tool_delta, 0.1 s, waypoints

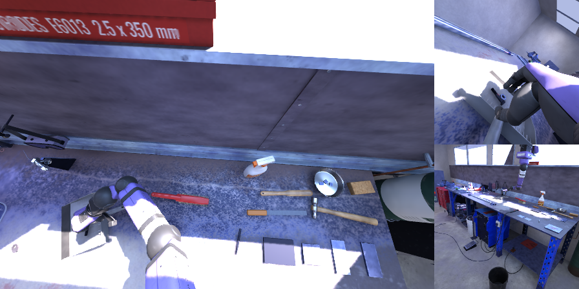R -544 732 -89, -27 95 -17, -80 -33 -51, 42, tips 15 19 122, 21 76 123, 4 76 123, -13 76 120, -28 78 107. Base. Head 5 69. Camera 1712, 0 93 36, 100 0 0

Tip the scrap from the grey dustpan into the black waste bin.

R502495518500500501499t500500500i500500500m500500500r500499500l500500500 B500500500
